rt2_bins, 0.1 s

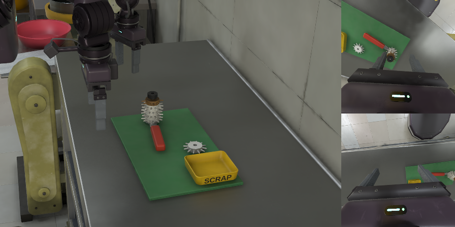R 291 -433 298, 0 0 -100, 0 100 0, 110. L 439 -4 212, -1 0 -100, -43 90 0, 64. Base. Camera 154 -1512 872, 24 85 -47, 97 -25 3

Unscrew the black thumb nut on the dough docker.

0 128 128 128 128 128 128 0 142 129 118 128 128 141 128 128 128 128
